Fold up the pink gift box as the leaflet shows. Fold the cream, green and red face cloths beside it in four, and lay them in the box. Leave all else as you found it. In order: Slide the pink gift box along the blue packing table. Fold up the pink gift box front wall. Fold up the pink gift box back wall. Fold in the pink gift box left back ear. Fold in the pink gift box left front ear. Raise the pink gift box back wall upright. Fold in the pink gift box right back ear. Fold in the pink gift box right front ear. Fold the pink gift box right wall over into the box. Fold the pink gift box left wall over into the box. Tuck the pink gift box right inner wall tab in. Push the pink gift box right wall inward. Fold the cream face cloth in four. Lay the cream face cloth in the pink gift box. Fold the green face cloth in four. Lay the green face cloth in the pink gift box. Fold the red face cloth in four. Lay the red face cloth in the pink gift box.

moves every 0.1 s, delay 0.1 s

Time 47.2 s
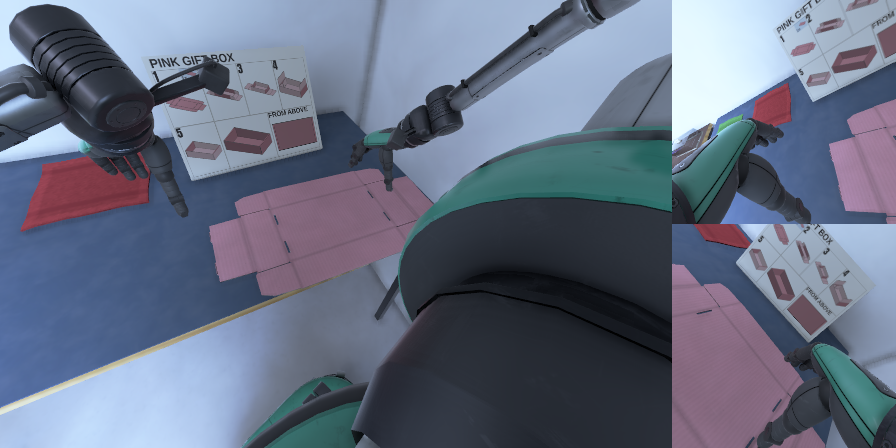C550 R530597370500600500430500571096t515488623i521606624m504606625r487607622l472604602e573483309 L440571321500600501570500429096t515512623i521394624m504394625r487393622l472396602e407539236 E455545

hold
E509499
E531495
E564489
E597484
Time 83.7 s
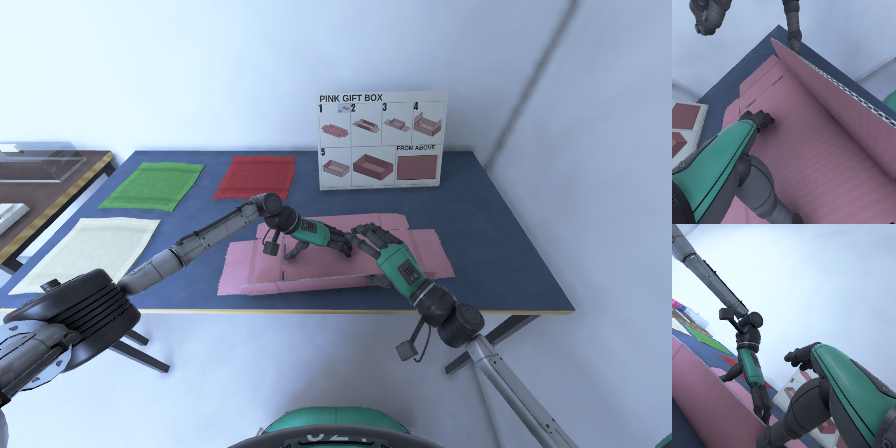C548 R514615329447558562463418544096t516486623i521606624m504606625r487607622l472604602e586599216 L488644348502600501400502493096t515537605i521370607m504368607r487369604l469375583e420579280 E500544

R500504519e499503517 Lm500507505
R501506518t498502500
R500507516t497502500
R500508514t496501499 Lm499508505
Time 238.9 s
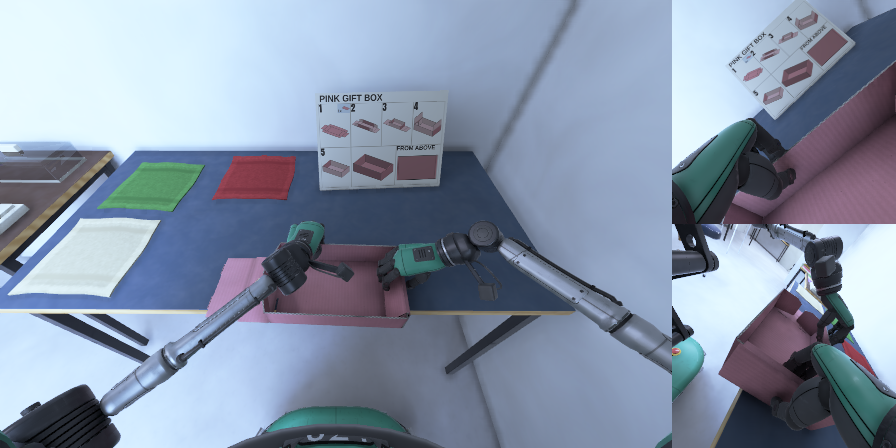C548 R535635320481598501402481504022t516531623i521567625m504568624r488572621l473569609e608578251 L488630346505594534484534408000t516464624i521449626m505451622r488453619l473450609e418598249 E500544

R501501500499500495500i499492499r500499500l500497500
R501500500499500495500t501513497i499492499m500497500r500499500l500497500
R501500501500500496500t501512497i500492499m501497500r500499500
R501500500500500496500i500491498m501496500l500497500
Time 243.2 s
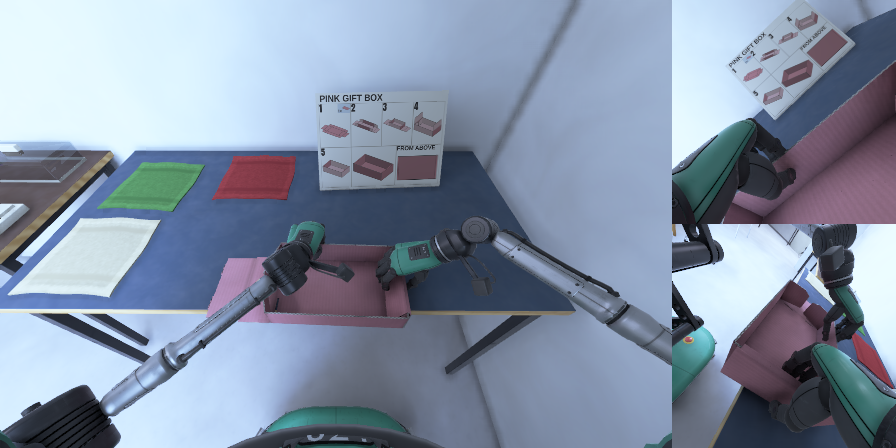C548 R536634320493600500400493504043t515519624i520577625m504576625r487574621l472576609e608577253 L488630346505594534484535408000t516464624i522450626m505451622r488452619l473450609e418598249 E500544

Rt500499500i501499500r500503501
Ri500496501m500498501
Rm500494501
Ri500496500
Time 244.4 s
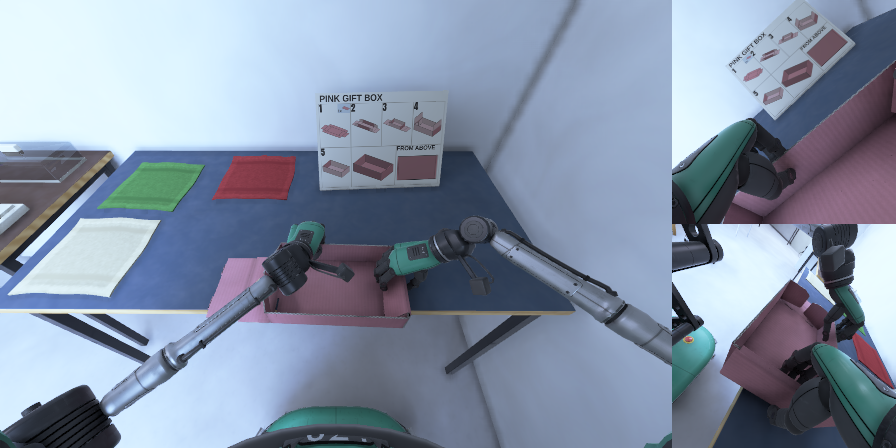C548 R534635320494600500400494504040t515521624i521575626m504576625r487572622l472573609e607578254 L488630346505594534484535408000t516464624i522450626m505451622r488452619l473450609e418598249 E500544

R498506499t500504500r500500499l500495500
R502507499l500495500
R504506499t501508498i500494499m500497499r500498500l500502500
R504504500t502520494i500487497m500493498r501498500
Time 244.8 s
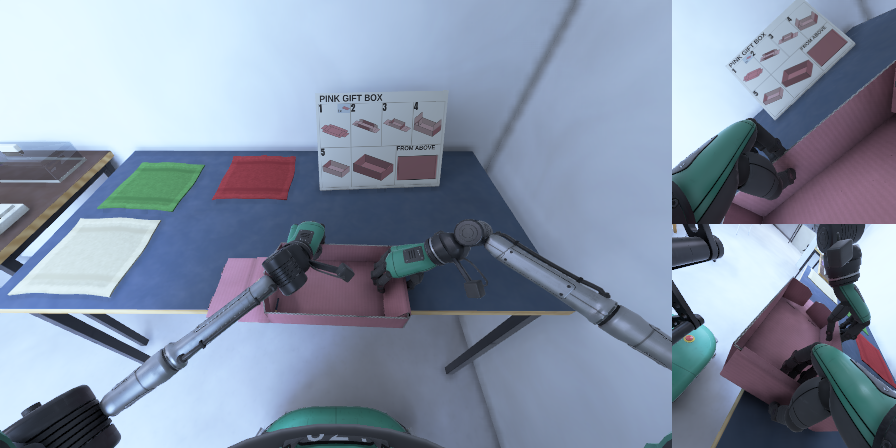C548 R534637320494600500400494504035t515525624i521574625m504576625r487572621l472568609e607578254 L488630346505594534484535408000t516464624i522450626m505451622r488452619l473450609e418598249 E500544

R504504500t503530489i499482495m500491497r501496499 Lt500486496
R503503500i499485496m500493498r500495499
R501501500t502523491i500487496m500493499r500497499l500498500
R500500501t501517494i500490498m500494500r500498500l500495500
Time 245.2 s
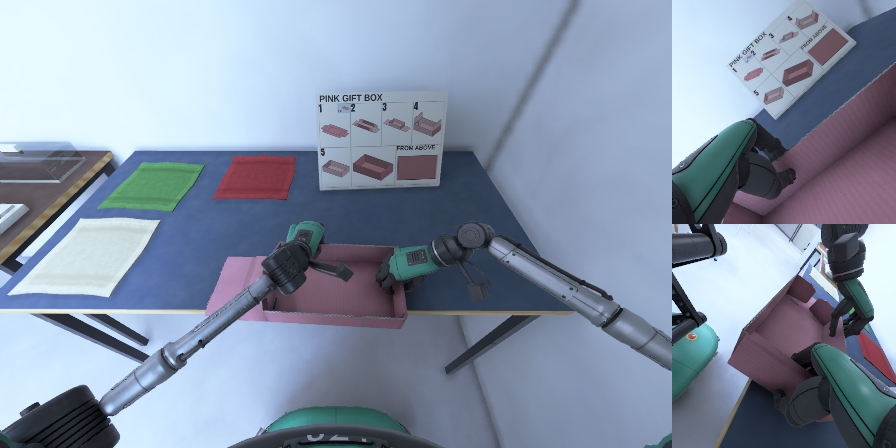C548 R536639320495600500400495504007t517541619i521561622m504566622r488566620l472571609e607578253 L488630346505594534484535408000t515464624i522450626m505451622r487452620l473450609e418598249 E500544

Rt500516494i500489497m500495500r500498500l500494500
R499500500t500517493i499486496m500495500l500494500
Rt500518492i499485495m500495499r500498500l500495500
Rt500519492i499484495m500495499r500498500
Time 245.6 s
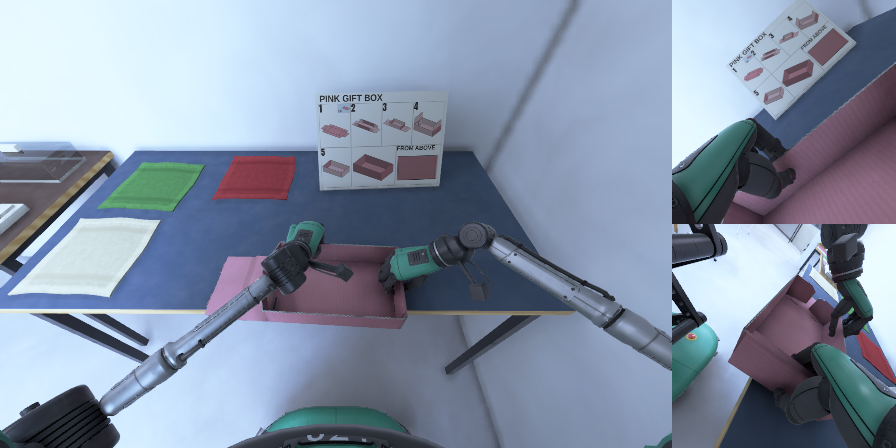C548 R537639320494600500400494504004t517542620i520560624m504562623r488564620l472564609e608578253 L488630346505594534484535408000t515464624i522450626m505451622r487452620l473450609e418598249 E500544

Rt501520491l500497500
Ri500484494m500495498r500498500
Rt501521490i500483494m501494498r500498500l500498500
Rr500498500
Ll501501499
hold
Rt500522490m500494497r500498500l500498500
hold
R500502501
R500504501r500497499l501498499
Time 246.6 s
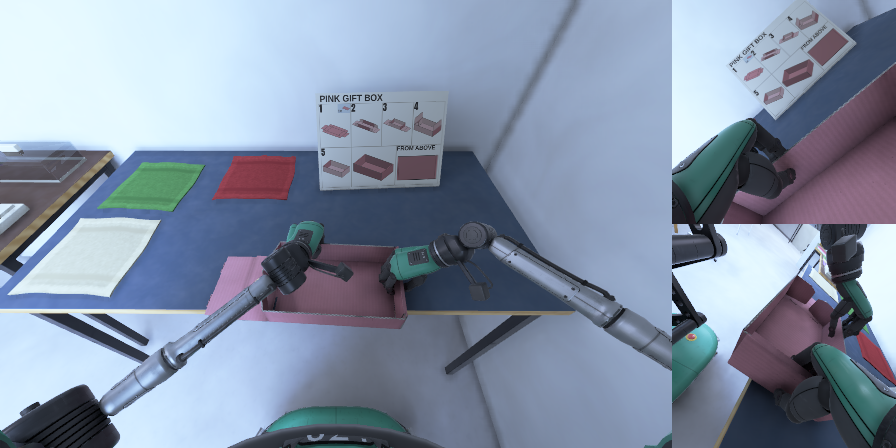C548 R536638320494600500400494504003t517541622i521559625m504560623r488560621l473560609e608578253 L488630346505594534484535408000t515464624i522450626m505451622r487452620l473450609e418598249 E500544

R500505501
R500506501
R500507501
R500508501
Rt499521490m500494497l500499500
Rt503524488m500495499
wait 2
R500504500t501516493i500490497m500497499r500498500
R499501500t500504498i500497499m500499499r500499500l500499500
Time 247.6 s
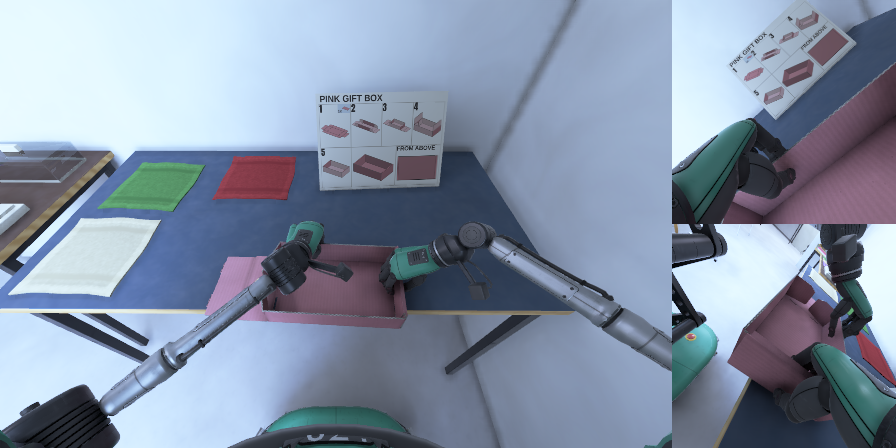C548 R536638320494600500400494503004t517541622i521560625m504560624r487560621l473560609e608578253 L488630346505594534484535408000t515464624i522450626m505451622r487452620l473450609e418598250 E500544

R498500500t500499500i500501500m500501500r500501500l500501500
Rt500499500m500502500r500502500l500502500
R498499500t500499500i500502500m500502500r500503500l500503500
Rt500499500i500502500m500503500r500503500l500503500
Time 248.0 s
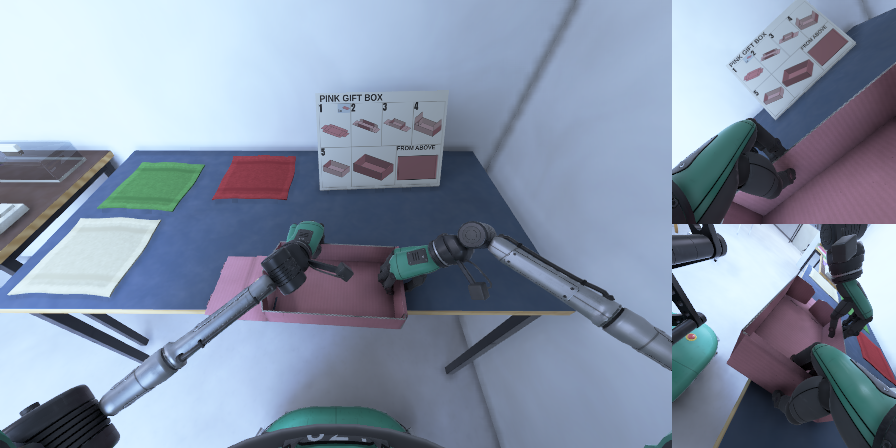C548 R536638320494600500400494504010t517537622i521562625m504562624r487562621l473562609e608578253 L488630346505594534484535408000t515464624i522450626m505451622r487452620l473450609e418598249 E500544

Rt499492500i500507500m500507500r500507500l500509500
Rt498488501i500509500m500508501r500507500l500509500
R500500501t498486502i500509500l500507500
Rt499492502m500504501
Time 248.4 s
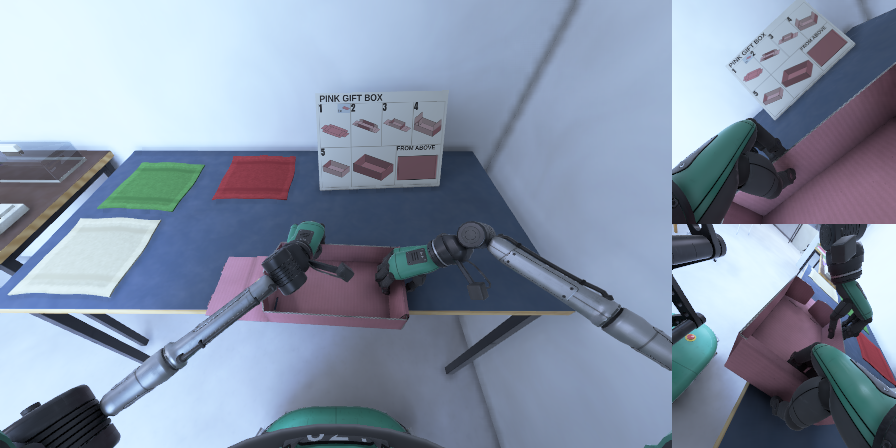C548 R536638320494600500400494504031t516525623i521572625m504571625r487570621l473572609e607578253 L488630346505594534484535408000t515464624i522450626m505451622r487452620l473450609e418598249 E500544

Rt500498501i500501500r500501500
Rt500501500i500497500m500502500r500501501
Rm500501500
R500500498t500505500i500501500m500496500l500496500
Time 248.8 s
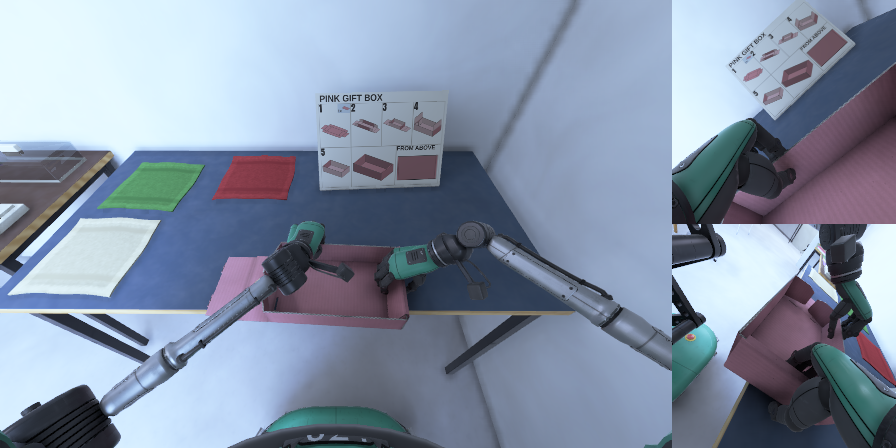C548 R536638320494600500400494504035t515523624i521572625m504573625r487572622l473572609e607578253 L488630346505594534484535408000t515464624i522450626m505451622r487452620l473450609e418598249 E500544

R500500492i500501500l500495500
R501501488t500504500m500495500
R501501487500501500500t500504500m500501500l500495500
R501501489t500504500l500495500
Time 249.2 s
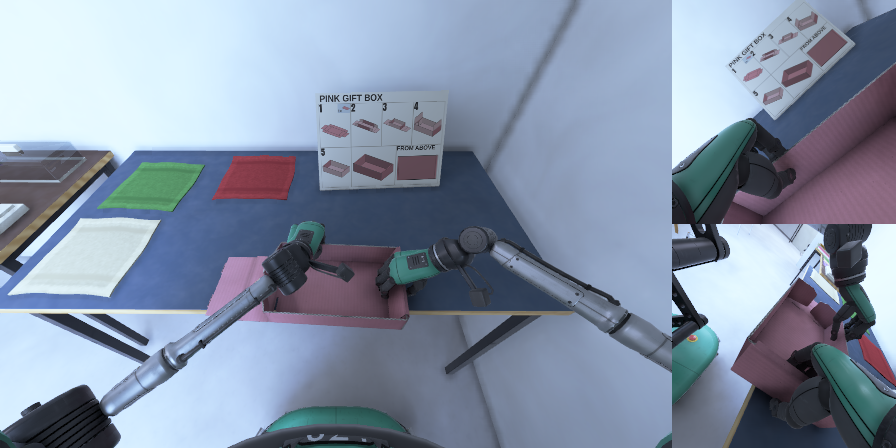C548 R536638316494600501400494504029t515528624i521573625m504571626r487571622l473567609e609577250 L489630345505594534484535408000t516464624i522450626m505451622r487452620l473450609e418598249 E500544

R501501494t500504500l499498500
R502501498t500504500l500501500
Rt500504500
Rt499504500
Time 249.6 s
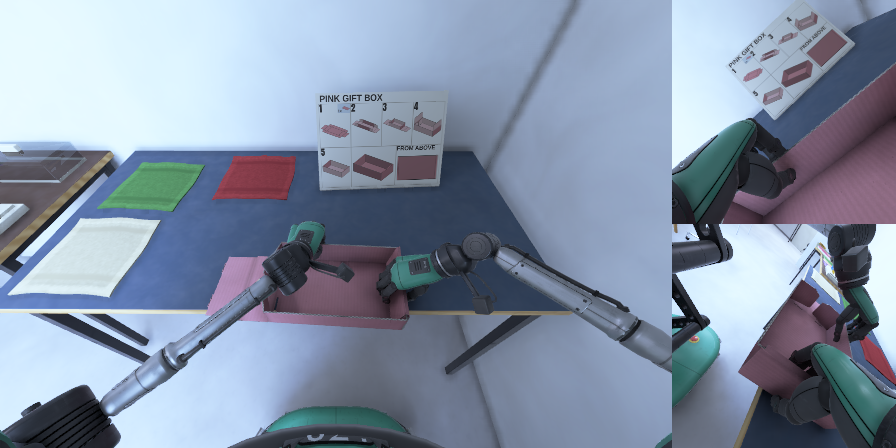C548 R536639314494600501400494505025t516533624i521573625m504573626r487571622l471567610e610577249 L489630345505594534484535408000t516464624i522450626m505451622r487452620l473450609e418598249 E500544

Rt499504500
Rt500504500
Rt500504500
Rt501508497i500495499m500497499r500498499l501502500
Rt502521491i499488498m500493498r500496499
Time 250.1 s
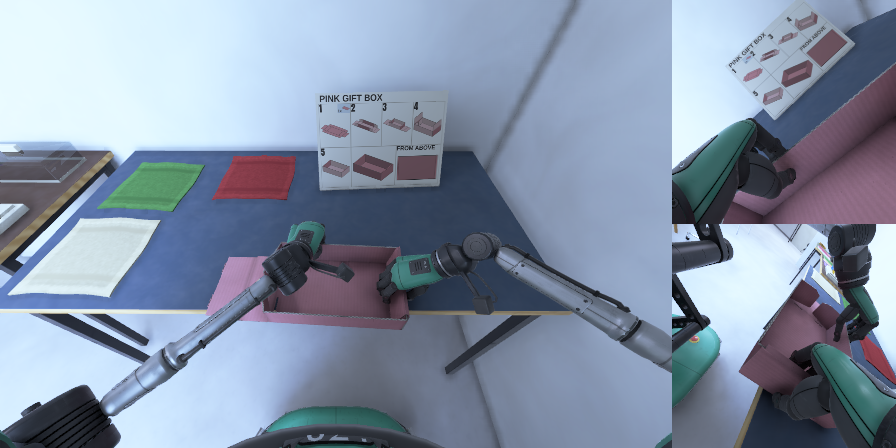C548 R536639314494600500400494504021t515537625i521573625m504573626r487572622l472568610e610577249 L488630345505594534484535408000t516464624i522450626m505451622r487452620l473450609e418598249 E500544

Rt504531484i499483496m500490497r500495499l501501500
R499499501i499485496l500499500
Ri500488496m500494498r500496499
Rt502522488i500487496l500498499 L502500499t501491498i499506498m500504498r501502499l501501500
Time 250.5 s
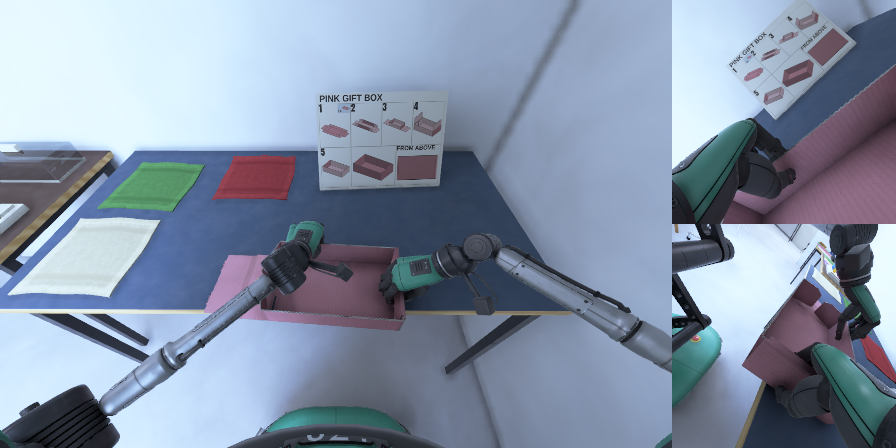C548 R537639314495600500400495505004t516547621i521565624m504566623r487566621l472569610e610577249 L488630346505594534484535408000t515464624i522450626m505451622r487451620l473450609e418598249 E500544

Rr501497500l500498499 L502498499t500499500i500501500m500501500r500501500l501500500
Rt502523488l500498500 L502496499t500501500i500499500m500499500r500499500l500499500
Rm501494499 L502495499t500501499i500498500m500498499r500498500l499498500
Ri499487496r500497499l500499500 L502491499t500501500m500498500r500497500l499497500
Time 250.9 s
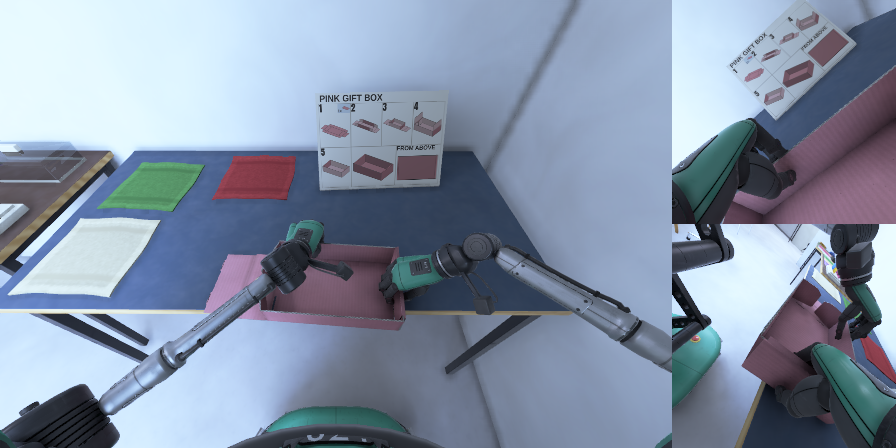C548 R537639314495600500400495504004t516547622i521565624m504565624r488565621l472566609e610577249 L488629346505594534484535408003t515467624i522448626m505449622r488450620l473448609e418598249 E500544

Ri499486496m500494498l500498500 L502484498t500501500i500495501m500497501r500497500l500497500
L502477498t501506500i500491499m500491502r499489501l500492500
L501475499t501513500i500479499m500486502r500484501l500482500
L503478499500503500500t500516500i499478498m500482502r500480501l500483501
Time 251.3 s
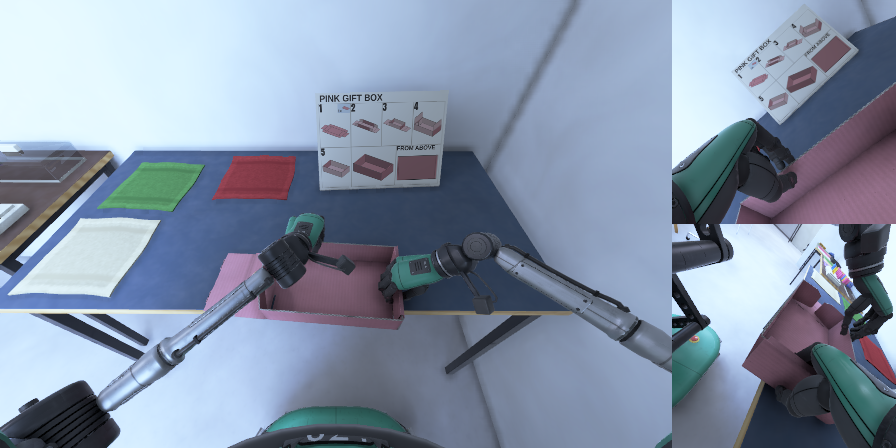C548 R536639314494600500400494504003t516547622i521565624m504565624r488565621l472565609e610577249 L489622345505594535484535408012t515471624i522444626m505443623r487443621l473442609e417598250 E500544

Rt501523488i500485495m501493497r500497499l501500500 L510485499501508499500t500517500i499481499m499481501r500481501l500481501
L517491498502513498500t500517500i499483500m499481501r501486501l499480500
L520493498503516498500t500511500i500488500m499485500r500486500l501487500
L520493498503516498500t500505500m500491500
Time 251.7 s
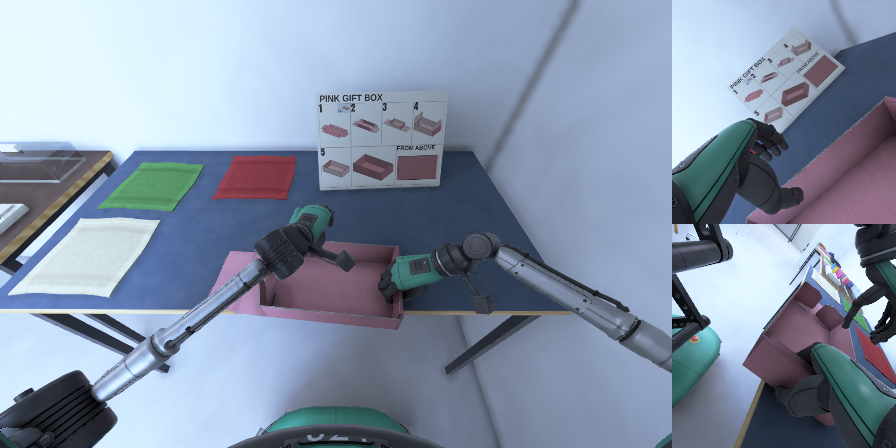C548 R536639314494600500400494505003t516547622i521565624m504565624r487565621l473565609e610577249 L495615345512593536469538413062t515493625i521415625m504417625r488418622l472413610e415596254 E500544

L520493498503516497500i500497500l501497499
Rt500522488l500499500 L520493499502516497500t500499500
L520493499502516498500e492487516
L520493499502516498500
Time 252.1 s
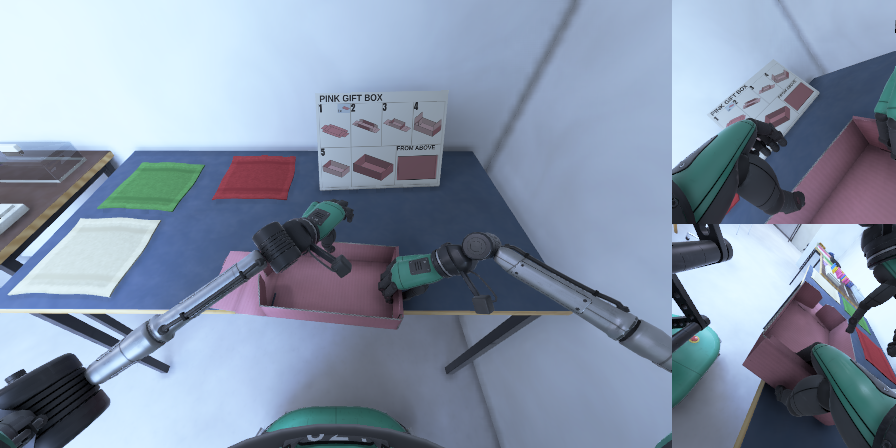C548 R536639314494600500400494505003t516547622i521565624m504565624r487565621l473565609e610577249 L504612344523591535451542424066t515494625i521413625m504413625r487413622l473410609e412592259 E500544

L520493498502516497500
Rt500521489m500492497r500496499 L520493498502516497500
L520493499503516497500
L520493499503516498500
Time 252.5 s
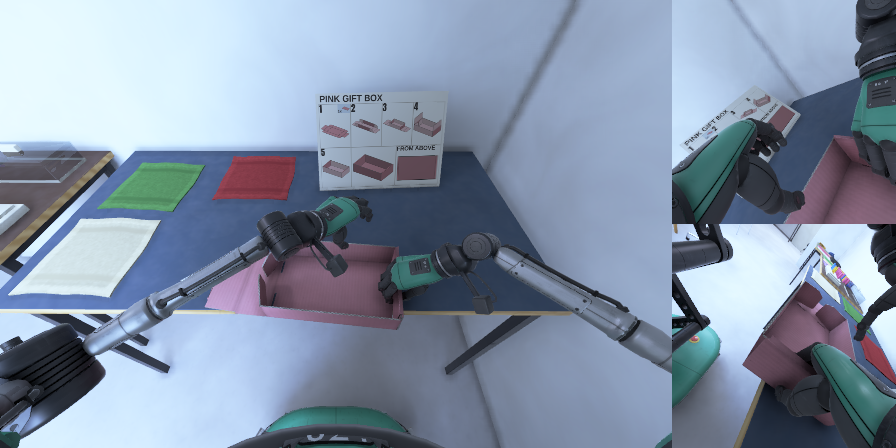C548 R536639314494600500400494505003t516547622i521565624m504565624r487564621l473565609e610577249 L513610343534588531436547439066t515493625i521412625m504413625r487413622l473410609e411586267 E500544

L520493499502516498500
L519494498502516497500
L517498497502515496500
L515501496501514495500
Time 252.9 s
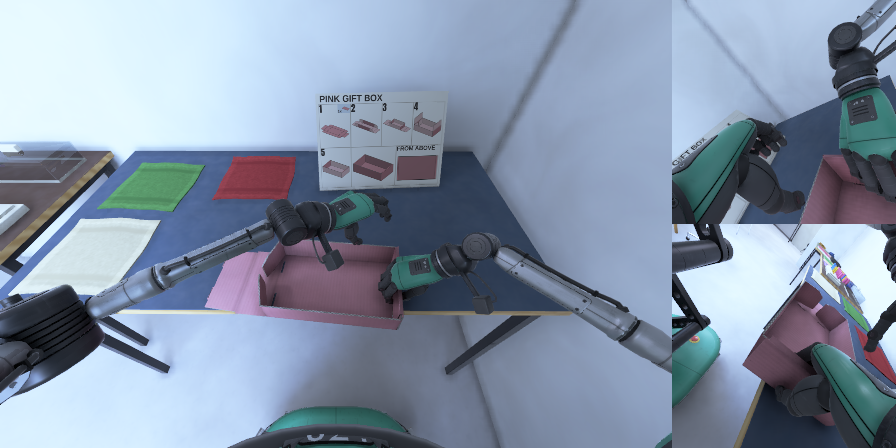C548 R536639314494600500400494504003t516547622i521565624m504565624r487564621l473565609e610577249 L522608342544586526426551457066t515493625i521412625m504413625r487413622l473410609e410577276 E500544

Rt499520490r501496499 L513502496500513495500
L511502497500512496500
L512502497501513496500
L515501496501514495500
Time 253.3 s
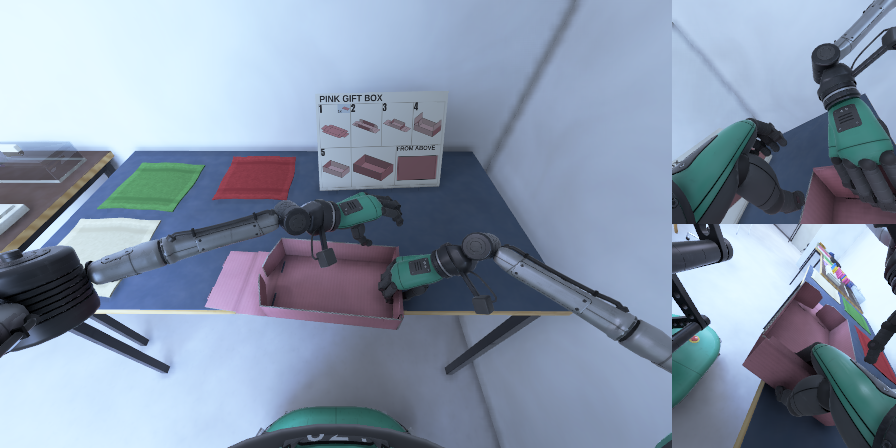C548 R536639314494600500400494505003t516546622i521565624m504565624r488564621l473565609e610577249 L528609341553583517422556472066t515493625i521412625m504413625r487413622l473410609e413571282 E500544

L516501495501515495500
L516501495501515495500
L516501495501515495500
L515502496502514495500
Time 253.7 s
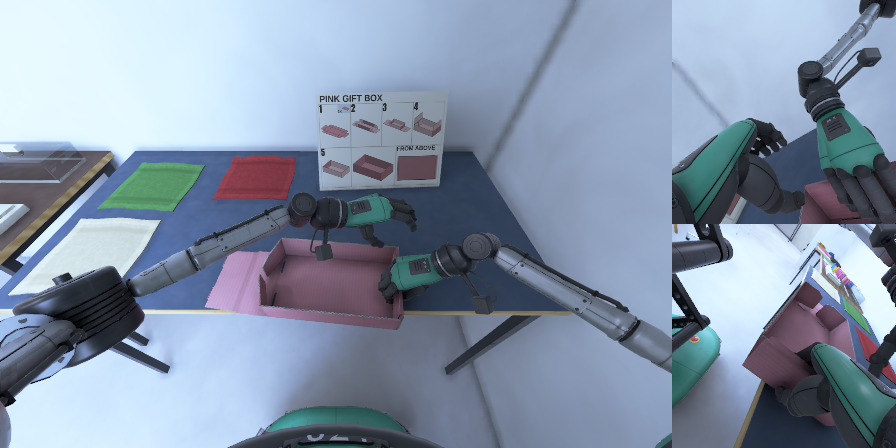C548 R536639314494600500400494505003t516546622i521565624m504565624r488564621l473565609e610577249 L535609338562579505422562490066t515493625i521412625m504413625r487413622l473410609e424580281 E500544

L515502496502514495500
L515501496501514495500
L510501497500509497500
L504500499
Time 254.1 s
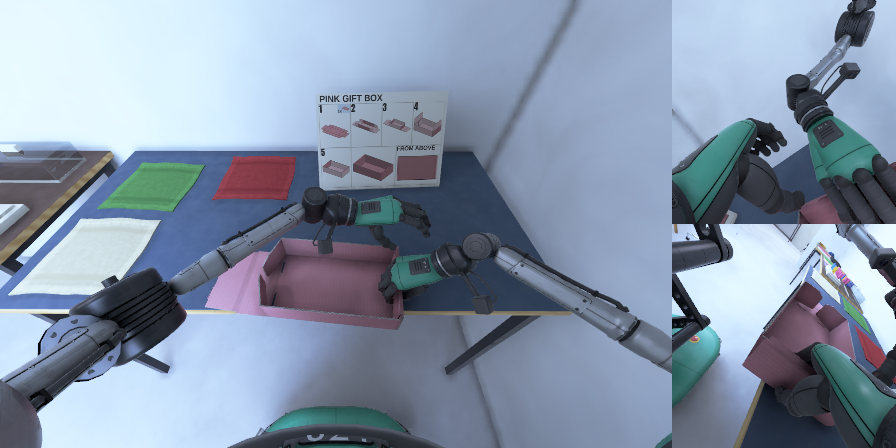C548 R536639314494600500400494505003t516546622i521565624m504565624r488564621l473565609e610577249 L541610336567574495426567505066t515493625i521412625m504413625r487413622l473410609e435582282 E500544

Rt498520490m500492496r500495498
hold
hold
hold
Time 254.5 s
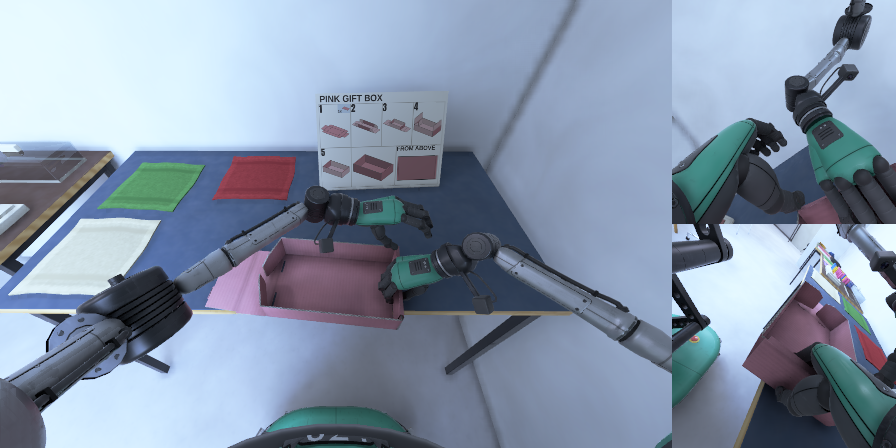C548 R536639314494600500400494505003t515546622i521565624m503564623r487564621l473564609e610577249 L541610336567574495426567505066t515493625i521412625m504413625r487413622l473410609e435582282 E500544

L506505499
L511510498
L510511498
L504509500
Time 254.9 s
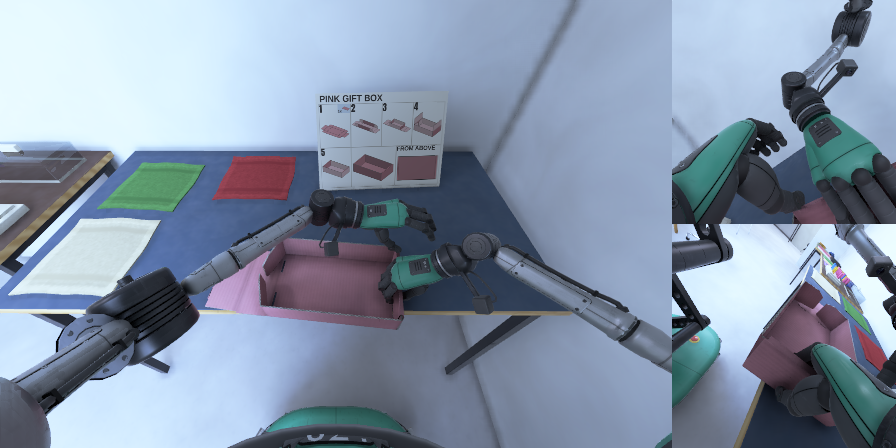C548 R536639314494600500400494505003t515546622i521565624m503564623r487564621l473564609e610577249 L544613336567574495426567505066t515493625i521412625m504413625r487413622l473410609e439582282 E500544

L500506500e501499501
L500504500e500499502
L500503500t500502500
R500499500 L500503500
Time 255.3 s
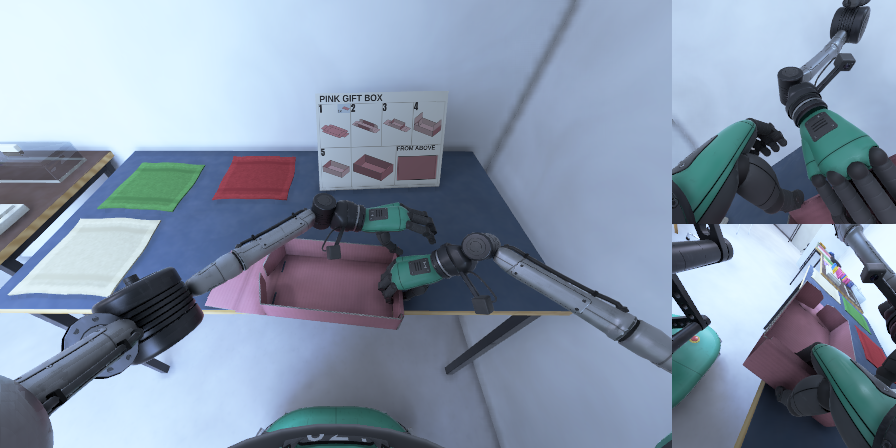C548 R536639314495600500400495505003t515546622i521565624m503564623r487563621l473564609e610577249 L544615336567574495426567505063t515491625i521412625m504413625r487413622l473410609e439582282 E500544

L500504500
L500505500t500504499
L500505499t500506499
L500505499
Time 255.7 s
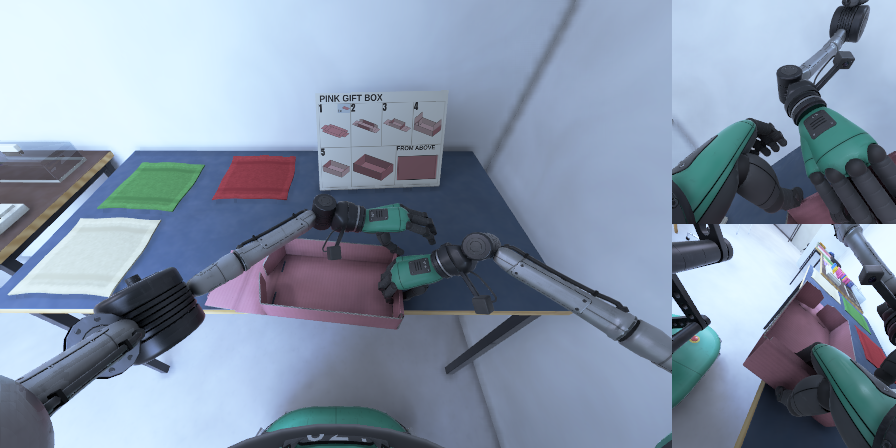C548 R536639314495600500400495505003t515546622i521565624m503564623r487563621l473564609e610577249 L544615336567575495426567505061t515489624i521412625m504413625r487413622l473410609e440582282 E500544

Lt500509500
Lt500510500
Lt500512500
Lt500513500
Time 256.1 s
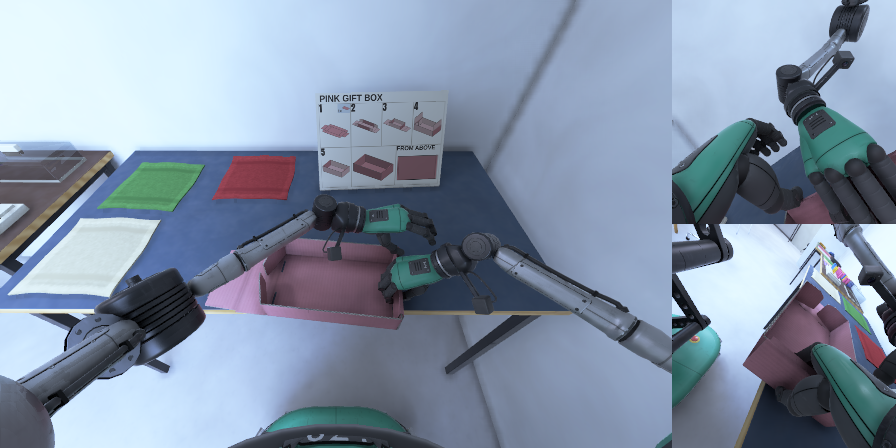C548 R536639314495600500400495505003t515546622i521565624m503564623r487563621l473564609e610577249 L545616336567575495426567505061t515489624i521412625m504413625r487413622l473410609e440582282 E500544

Rt499517492i500487496 L499504500t500513500
R500500500t499514494i500490497m501493497 Lt500514499
Rt499511495i500492497m501494497r500497498 Lt499515499
R500501500t499510496i500493498m501495498 Lt499515499
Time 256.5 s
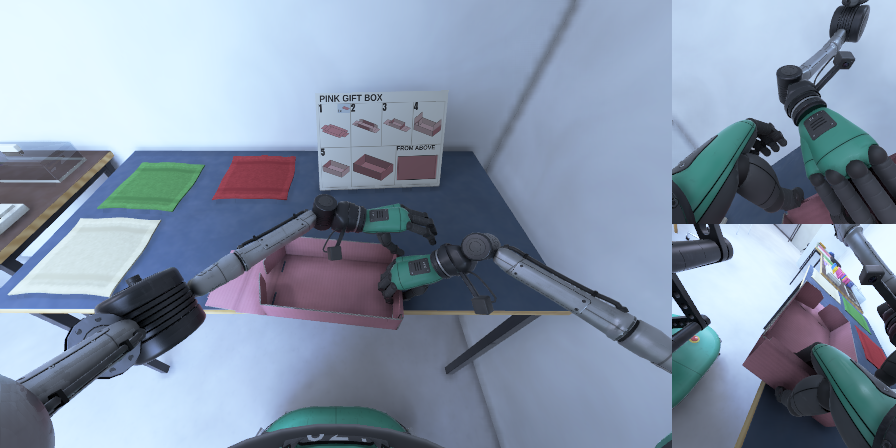C548 R536639314494600500400494505004t516545623i521565624m504564623r487563620l473564609e610577250 L545615336567574495426567505063t516490625i521412625m504413625r487413622l473410609e440582282 E500544

R500501500t499509496i500494498m500496498r500498499 Lt499516499
Rt499508497i500495499r501499500
Rt499507497m500496499 Lt499516498
Ri500495499 Lt499517498
Rm501497499
Rt499506498r500499500 Lt498517497
Ri500496499 Lt498518497
hold
L496506501
L494507501
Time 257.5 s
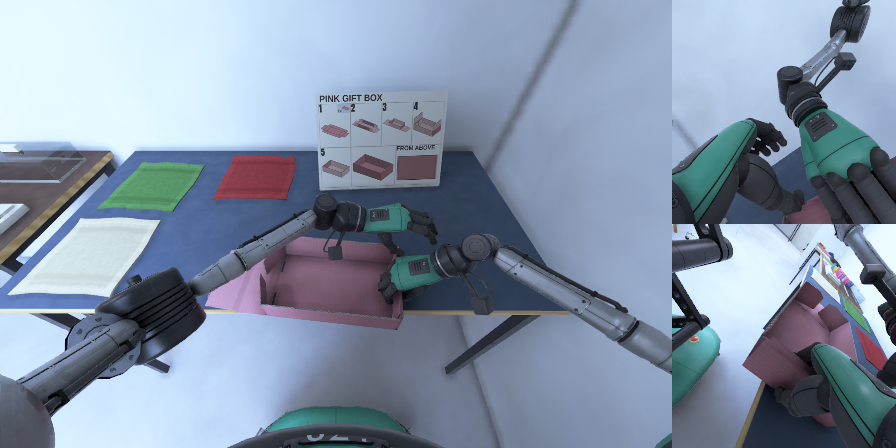C548 R536639314494600501400494505005t516545623i521565625m505565624r488564621l473564609e610577250 L545615336567574495426567505064t515492624i521412625m504413625r487413622l473410609e440582283 E500544

L494508501t499516497
R500501500 L495508501
L496508501t499517497
L496508500t499516498
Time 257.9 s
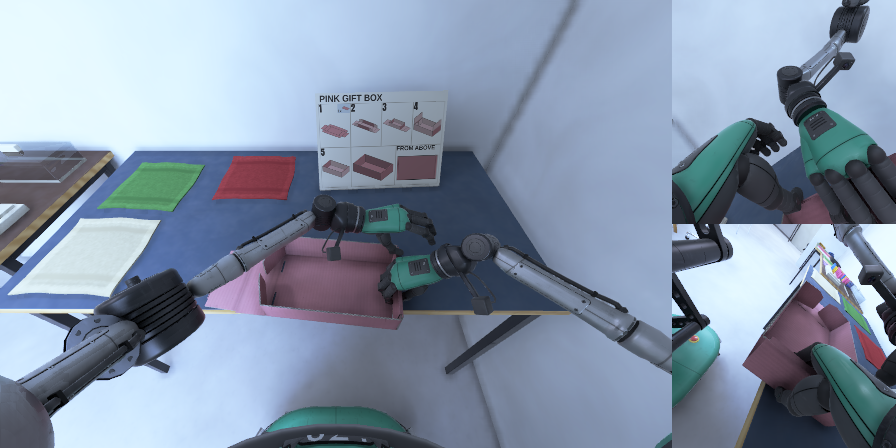C548 R536639314494600501400494505005t516545623i521565625m505565624r488564621l473564609e610577250 L544616336567574495426567505061t515489623i521412625m504413625r487413622l473410609e440583282 E500544

L496509500
hold
L496509501t500518498
hold
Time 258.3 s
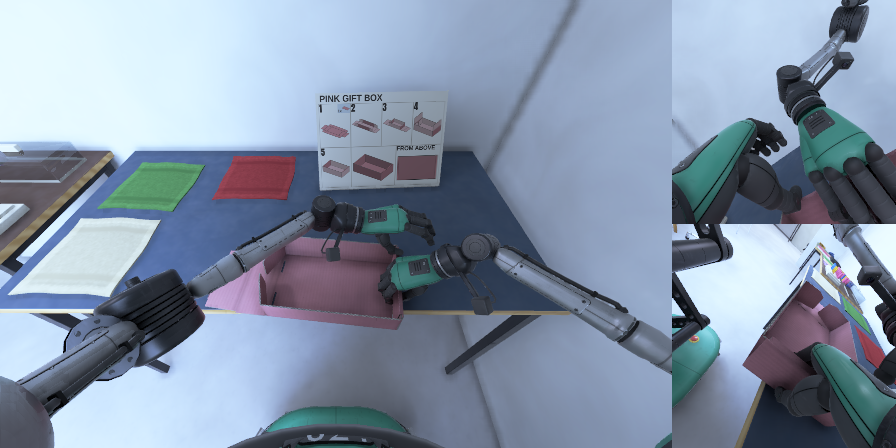C548 R536639314494600501400494505005t516545623i521565625m505565624r488564621l473564609e610577250 L544616336567574495426567505059t515487622i521412625m504413625r487413622l473410609e440583282 E500544

L497509500
Lt500519499
hold
hold
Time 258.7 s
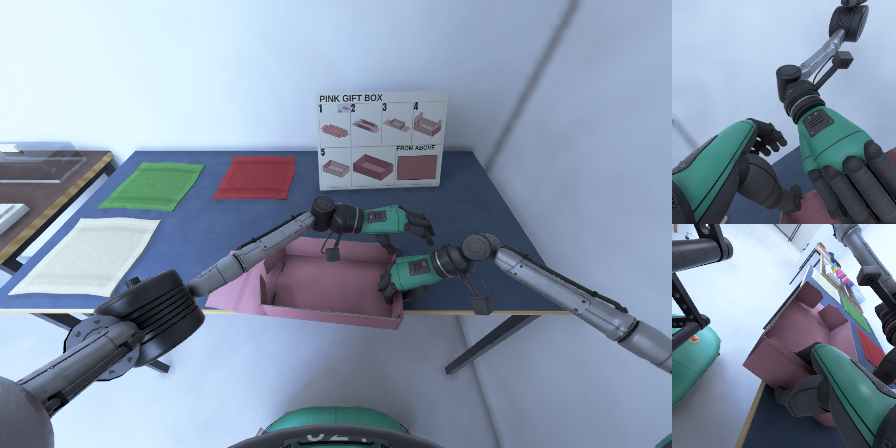C548 R536639314494600501400494505005t516545623i521565625m505565624r488564621l473564609e610577250 L544616336567574495426567505058t515486622i521412625m504413625r487413622l473410609e440583282 E500544

R500502501 L497509500500500500500
L497510500
R500502500 L497511500t501519499
R500503500 L497511500
L497512500
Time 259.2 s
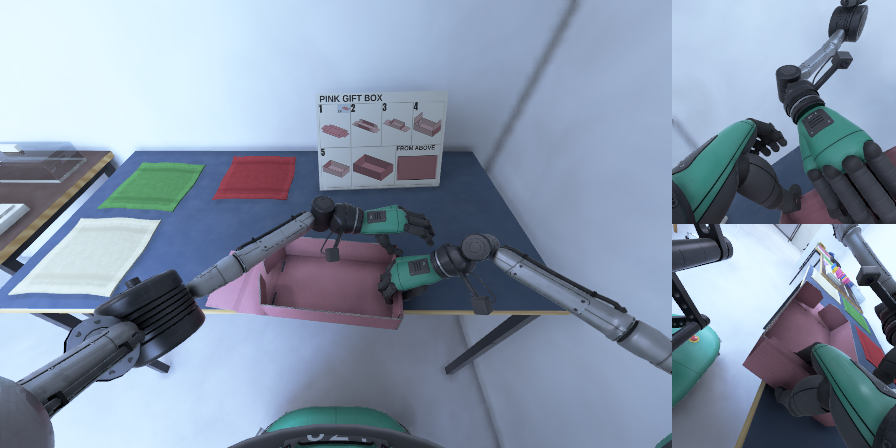C548 R536639315494600501400494505005t515545623i521565625m505565624r488564621l473564609e610577250 L544616336567574495426567505058t516485621i521412625m504413625r487413622l473410609e440583282 E500544

L497512500
R500503500 L497512500t501521500
hold
Lt502522500
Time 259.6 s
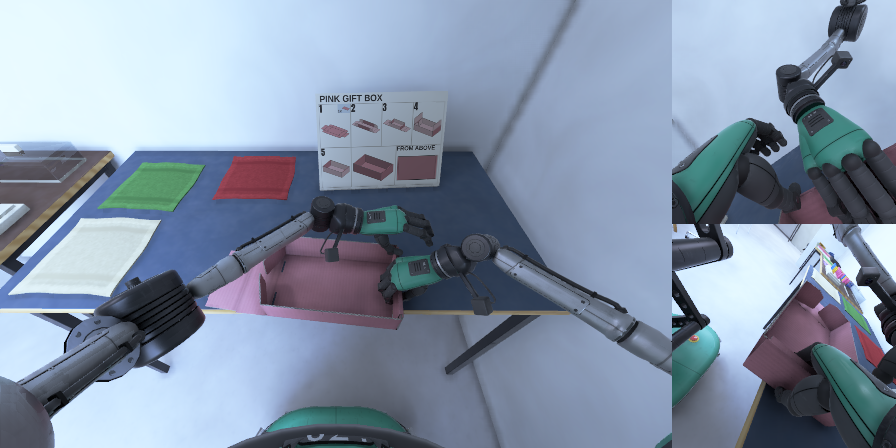C548 R536640315494600501400494505005t515545623i521565625m505565624r488564621l473564609e610577250 L543617337567574495426567505056t516484621i521412625m504413625r487413622l473410609e440583282 E500544

hold
Rt500508497i500494499m500496499r500498499
Rt501519491i499488496m500493497r500497499
Rt502524488i499485495m500492497r500496499
Rm500492497l500499500
hold
hold
Rt503523488m500491497l499500500 Lt502522499
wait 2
R499500501t501512495i500492498m500496498r500498499 L498508499
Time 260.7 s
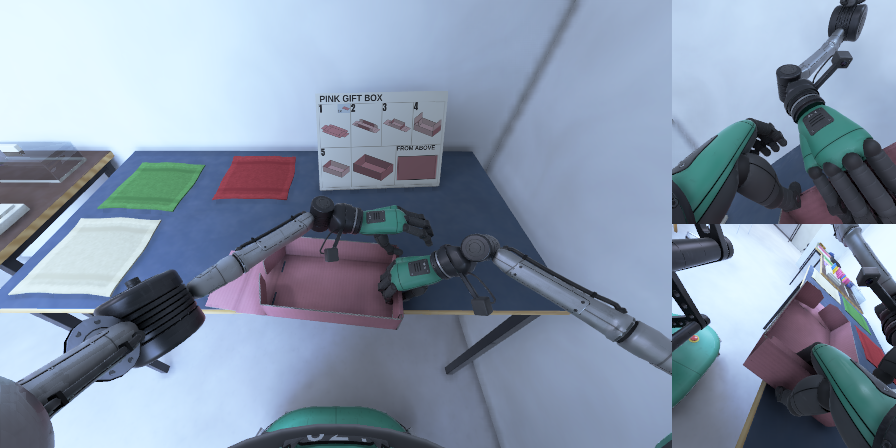C548 R536640314494600501400494504003t515546622i521564624m504564624r488564621l472564609e610577250 L543617337567574495426567505055t516483621i521412625m504413625r487413622l473410609e440583282 E500544

R498498501t500501500i500500501m501500500r500501500l501500500 L498504499
R496498501t500499500i500501500m500501500l501501500 L498501500
R495498501t500499500i500501500m500501500r500502500l500502500 L498498500t502520499
R496498501t500498499i500502499m500502499r500502500l500503500 L499497500
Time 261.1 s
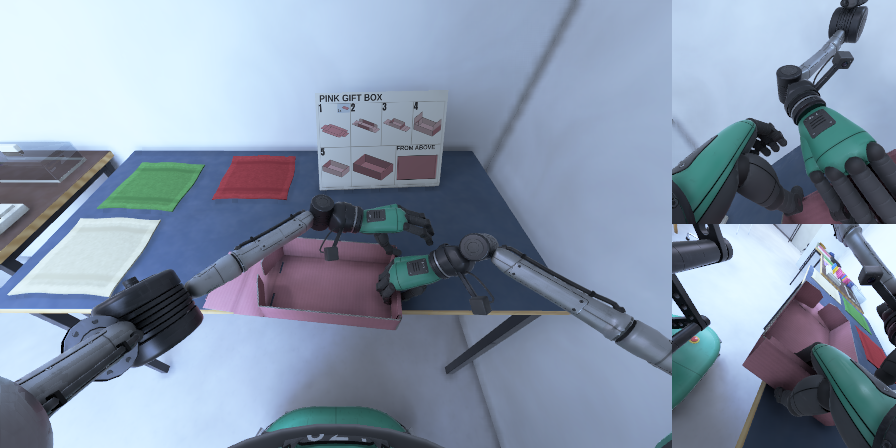C548 R535639314494600500400494505008t515544623i521567625m504566624r487566621l472565609e610577250 L543615336567575495426567505064t517492622i521412625m504413625r487413622l473410609e439583282 E500544

R498498501t500498500i500502500m500502500r500503500l500503500 L499496500
R499498500t500487501i500508500m500508501r500506500l500506500 L499497500
Rt500484501i500509500m500509501r500506500 Lt499508499
Rt500486501i500506500 Lt498507499
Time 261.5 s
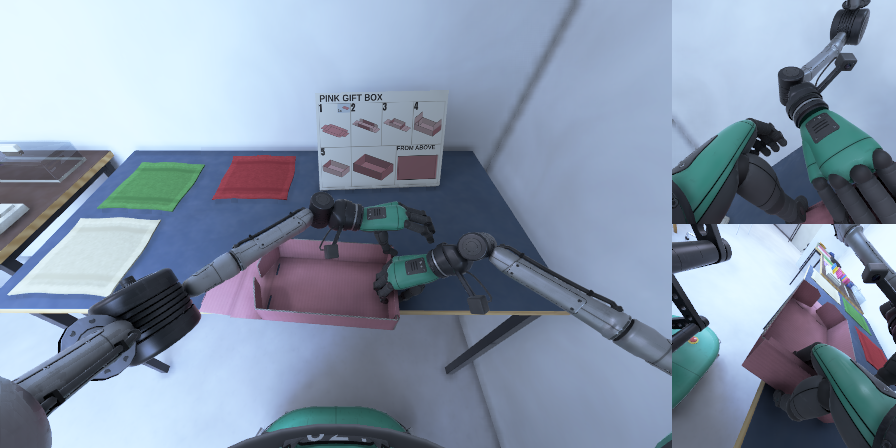C548 R534638314495600500400494505026t515533624i521574625m504574625r487572621l472571609e609577250 L543614336567574495426567505073t518501621i521412625m504413625r487413622l473410609e438582282 E500544

Rt500492500i500500501m500501500r500500501 Lt498504500
R500499500i500497500m500497500r500498501 L499500500t497506499
R499492500t500498500i500495500m500495500r500497500 L499494499t497502499
R498485500i500495500m500495501 L498487497t497504499
